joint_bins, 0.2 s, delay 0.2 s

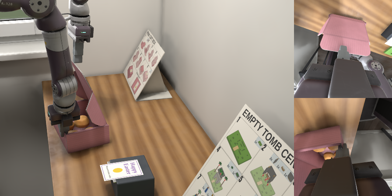R joints -7 28 60 86 78 20 15, 350 -76 916, -2 34 -94, -100 -8 0, 2. L joints -24 32 8 94 4 52 26, 432 12 1136, -11 -1 -99, 8 -100 0, 0. Torso joints 860. Base. Camera 174 -1297 1673, 32 83 -46, 93 -36 1

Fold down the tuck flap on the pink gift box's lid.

128 128 128 128 128 128 128 0 128 128 128 129 128 127 128 1 128 128 128 128
